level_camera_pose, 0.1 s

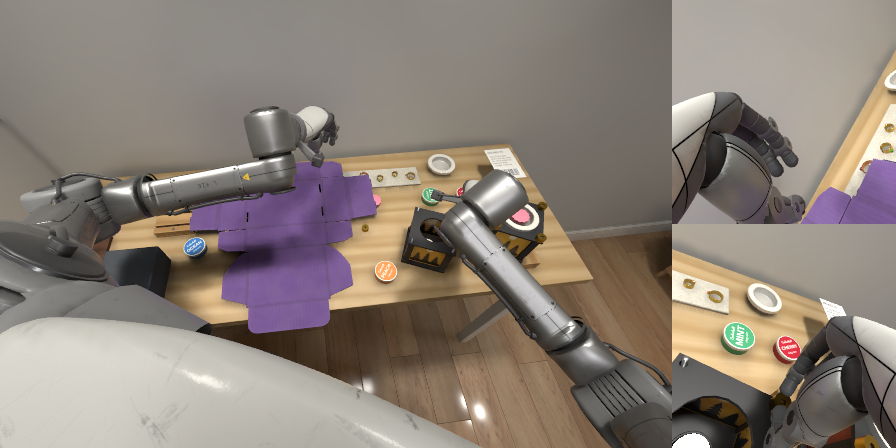R 289 605 423, -1 100 0, 43 0 90, 4, tips 17 36 122, 19 65 123, 7 48 68, -11 46 60. L -29 518 571, 10 95 29, -46 31 -83, 27, tips 15 -29 134, 26 -72 136, 7 -72 135, -11 -44 71. Base. Head 24 56. Camera 1511, 0 83 56, 100 0 0
R572651356499600500543500590004t500500500i500500500m500500500r500500500 L493630393510595529454531417027t500500500i500500500m500500500r500500500 B500500500 E500500

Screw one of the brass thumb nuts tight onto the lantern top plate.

R572651356500600500569500572000t501510497i502490496r500499501 Lm500501500 E499500
